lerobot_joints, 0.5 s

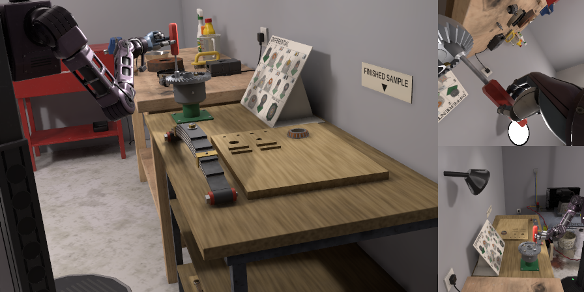R joints 28 6 -38 112 -39 -54 -50, 585 -36 295, 81 -57 15, 58 82 -3, 22, tips 19 21 105, 22 55 106, 5 55 106, -8 36 47, -18 35 42. Torso joints 727. Base. Camera -660 -1612 514, 64 70 -31, 72 -69 -7
{"j1.pos": 27.5, "j2.pos": 5.6, "j3.pos": -37.7, "j4.pos": 111.8, "j5.pos": -39.4, "j6.pos": -53.7, "j7.pos": -50.2, "grip.pos": 27, "thumb_x.pos": 18.7, "thumb_y.pos": 21.1, "thumb_z.pos": 105.0, "index_x.pos": 22.2, "index_y.pos": 55.5, "index_z.pos": 105.8, "middle_x.pos": 4.9, "middle_y.pos": 55.0, "middle_z.pos": 105.8, "ring_x.pos": -8.3, "ring_y.pos": 36.5, "ring_z.pos": 46.8, "little_x.pos": -18.5, "little_y.pos": 35.3, "little_z.pos": 42.5, "t1.pos": 727.1, "forward.pos": 0.0, "left.pos": 0.0, "turn_left.pos": 0.0}

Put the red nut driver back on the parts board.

{"j1.pos": 29.5, "j2.pos": 13.8, "j3.pos": -39.8, "j4.pos": 115.0, "j5.pos": -29.4, "j6.pos": -50.3, "j7.pos": -48.6, "grip.pos": 7, "thumb_x.pos": 21.8, "thumb_y.pos": 72.5, "thumb_z.pos": 66.8, "index_x.pos": 16.1, "index_y.pos": 30.4, "index_z.pos": 94.8, "middle_x.pos": 3.9, "middle_y.pos": 30.0, "middle_z.pos": 92.9, "ring_x.pos": -8.4, "ring_y.pos": 36.6, "ring_z.pos": 46.7, "little_x.pos": -18.2, "little_y.pos": 35.4, "little_z.pos": 42.4, "t1.pos": 727.2, "forward.pos": 0.1, "left.pos": 0.2, "turn_left.pos": 0.0}
